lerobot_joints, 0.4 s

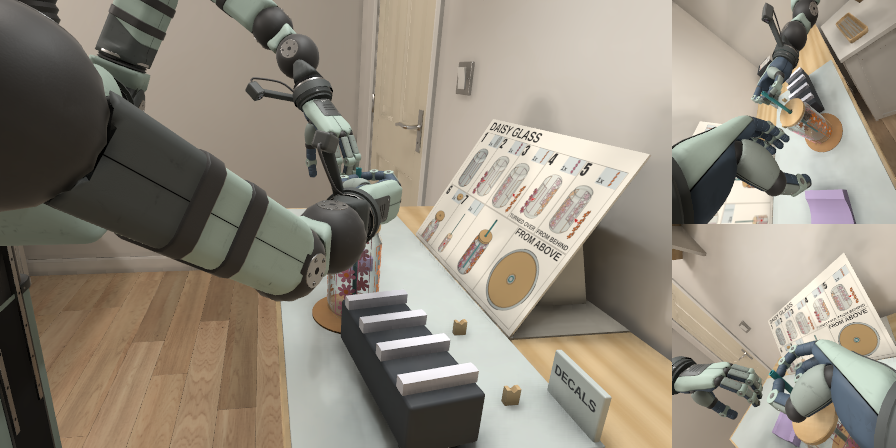R joints 119 60 31 118 -35 -13 2, 472 -95 214, -17 99 4, 98 17 -8, 0, tips 15 30 90, 19 44 92, 5 38 53, -8 36 47. L joints 160 3 19 116 -17 -18 -36, 440 11 197, 0 0 -100, -50 87 0, 50, tips 13 -8 104, 18 -71 105, 3 -71 106, -11 -71 102. Torso joints 699. Base. Camera 342 -687 356, 16 93 -32, 99 -16 3
{"right_j1.pos": 118.9, "right_j2.pos": 59.9, "right_j3.pos": 30.9, "right_j4.pos": 118.1, "right_j5.pos": -34.5, "right_j6.pos": -12.6, "right_j7.pos": 2.1, "right_grip.pos": 0, "right_thumb_x.pos": 15.0, "right_thumb_y.pos": 29.5, "right_thumb_z.pos": 90.0, "right_index_x.pos": 19.2, "right_index_y.pos": 43.8, "right_index_z.pos": 91.6, "right_middle_x.pos": 5.5, "right_middle_y.pos": 37.7, "right_middle_z.pos": 52.8, "right_ring_x.pos": -8.2, "right_ring_y.pos": 35.7, "right_ring_z.pos": 46.9, "left_j1.pos": 160.1, "left_j2.pos": 2.9, "left_j3.pos": 19.5, "left_j4.pos": 115.9, "left_j5.pos": -16.8, "left_j6.pos": -18.0, "left_j7.pos": -35.5, "left_grip.pos": 62, "left_thumb_x.pos": 12.8, "left_thumb_y.pos": -8.2, "left_thumb_z.pos": 104.3, "left_index_x.pos": 17.7, "left_index_y.pos": -70.6, "left_index_z.pos": 105.4, "left_middle_x.pos": 3.2, "left_middle_y.pos": -71.1, "left_middle_z.pos": 105.6, "left_ring_x.pos": -10.8, "left_ring_y.pos": -71.3, "left_ring_z.pos": 102.0, "t1.pos": 698.6, "forward.pos": 0.0, "left.pos": 0.0, "turn_left.pos": 0.0}

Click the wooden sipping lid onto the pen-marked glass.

{"right_j1.pos": 117.8, "right_j2.pos": 59.3, "right_j3.pos": 30.7, "right_j4.pos": 117.6, "right_j5.pos": -34.5, "right_j6.pos": -12.6, "right_j7.pos": 3.0, "right_grip.pos": 0, "right_thumb_x.pos": 15.0, "right_thumb_y.pos": 34.6, "right_thumb_z.pos": 87.9, "right_index_x.pos": 17.8, "right_index_y.pos": 38.2, "right_index_z.pos": 87.8, "right_middle_x.pos": 5.5, "right_middle_y.pos": 37.7, "right_middle_z.pos": 52.7, "right_ring_x.pos": -8.2, "right_ring_y.pos": 35.3, "right_ring_z.pos": 47.3, "left_j1.pos": 160.1, "left_j2.pos": 2.9, "left_j3.pos": 19.5, "left_j4.pos": 115.9, "left_j5.pos": -16.8, "left_j6.pos": -18.0, "left_j7.pos": -35.5, "left_grip.pos": 62, "left_thumb_x.pos": 12.7, "left_thumb_y.pos": -8.1, "left_thumb_z.pos": 104.3, "left_index_x.pos": 17.8, "left_index_y.pos": -71.0, "left_index_z.pos": 105.4, "left_middle_x.pos": 3.2, "left_middle_y.pos": -71.2, "left_middle_z.pos": 104.8, "left_ring_x.pos": -10.8, "left_ring_y.pos": -71.6, "left_ring_z.pos": 102.0, "t1.pos": 698.6, "forward.pos": 0.0, "left.pos": 0.1, "turn_left.pos": 0.0}
